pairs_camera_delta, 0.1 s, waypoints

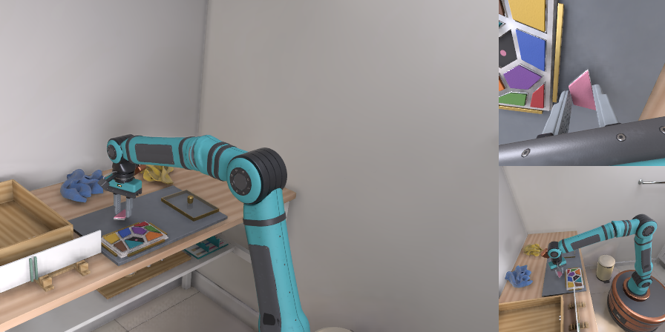R -416 150 1691, -11 91 40, -93 -23 27, 31. Base. Camera 916, 11 -91 -40

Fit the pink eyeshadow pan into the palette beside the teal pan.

position x=+15 y=+4 z=-24 rotation rx=+2.4 ry=-22.0 rz=-9.3 grip=-2 | base forward=+0 left=+1 turn_left=+0.0
